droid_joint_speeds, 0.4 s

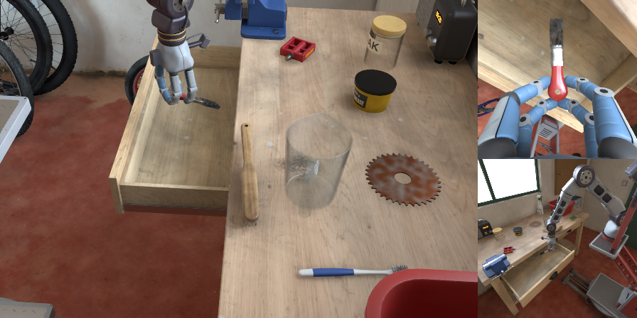R joints -47 46 109 0 25 99, 564 388 185, 0 0 -100, 61 -79 0, 19, tips 18 -17 146, 18 18 146, -18 5 142, -18 -5 142. Torso joints 533. Camera 739 -575 890, -2 73 -68, 100 5 3

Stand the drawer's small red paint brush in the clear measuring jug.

[0.29, -0.35, 0.02, -0.02, 0.42, -0.59, 0.97, 0.000, 0.000, 0.000, 0.000, 0.000, 0.000, 0.000, 0.000, 0.000, 0.000, 0.000, 0.000, 0.000]
